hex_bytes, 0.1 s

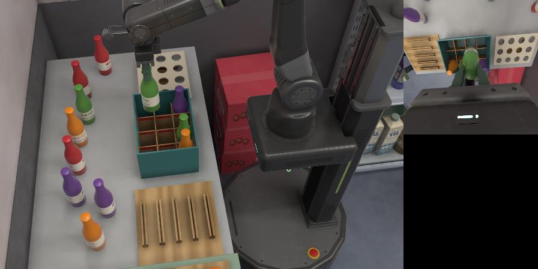R -158 925 927, 0 100 0, -14 0 99, 27. Base. Camera 1238, 0 79 61, 100 0 0

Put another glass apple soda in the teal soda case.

78C741828800800800FFF800800800
